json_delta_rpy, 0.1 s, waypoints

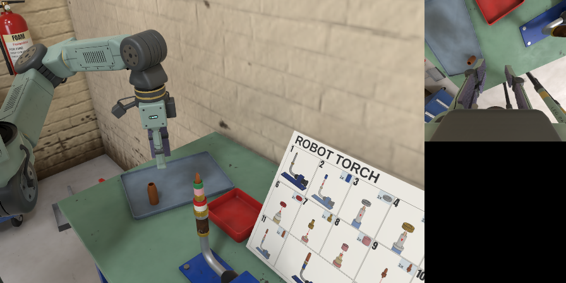R 512 -149 223, 0 0 -100, -75 -66 0, 39. Base. Camera -3 -650 673, 71 49 -51, 53 -84 -7

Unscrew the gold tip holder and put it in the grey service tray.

{"arm": {"position": {"x": -25.8, "y": -54.6, "z": 52.3}, "rotation": {"roll": -0.2, "pitch": 0.1, "yaw": -5.2}}, "base": {"forward": -0.4, "left": 0.3, "turn_left": 0.0}}
